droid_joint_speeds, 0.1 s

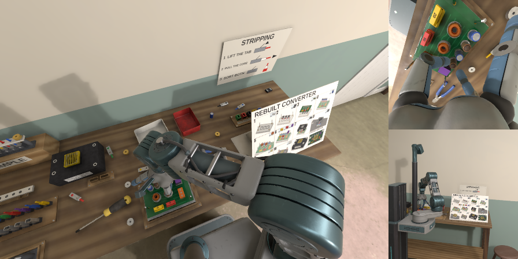R joints -39 -92 25 97 0 58 51, -74 410 92, 0 0 -100, 18 98 0, 27, tips 0 -23 157, 124 0 138, 0 23 158, -124 0 138. Torso joints 578. Base. Head 70 58. Camera -36 228 696, 18 50 -85, 94 -34 0

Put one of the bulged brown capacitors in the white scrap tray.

[-0.02, 0.01, 0.07, 0.00, 0.00, -0.07, 0.00, 0.83, 0.000, 0.000, 0.000, 0.000, 0.000, 0.000, 0.000, 0.000, 0.000, 0.000, 0.000, 0.000, 0.000, 0.000, 0.000, 0.00, 0.00, 0.00]
